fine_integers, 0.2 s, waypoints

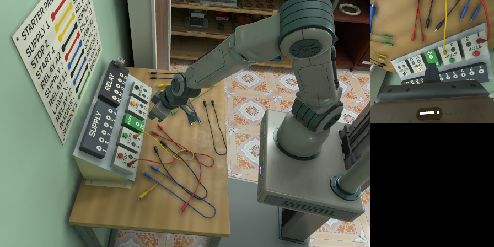R 565 39 954, 51 -11 -85, 22 98 0, 0. Base. Camera 366 653 1692, 9 -63 -77, -98 -20 6
56535,3866,95395,2837,25796,-806,0,0,0,0

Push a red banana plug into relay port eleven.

56202,3149,94203,2970,25485,-1049,0,-7,0,1
